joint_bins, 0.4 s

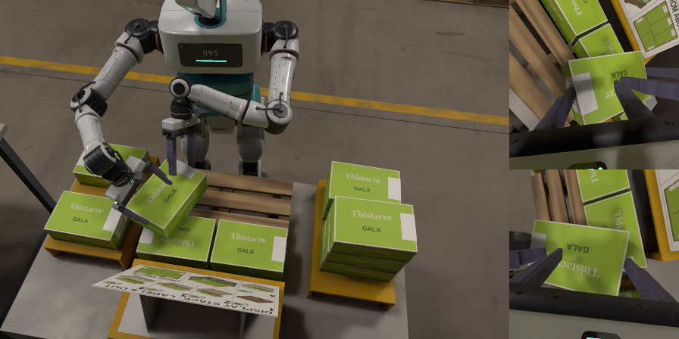R joints 80 26 -59 60 -91 101 -27, 575 -154 1014, -9 35 -93, 86 -45 -25, 128. L joints 78 -2 -77 104 -135 108 152, 452 -87 1018, 56 -4 -83, 71 -49 50, 81. Torso joints 390. Base. Camera 1180 140 2068, -57 1 -82, -1 100 1

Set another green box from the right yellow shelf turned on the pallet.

128 127 128 126 128 128 127 253 128 128 128 127 128 127 127 154 128 77 122 174
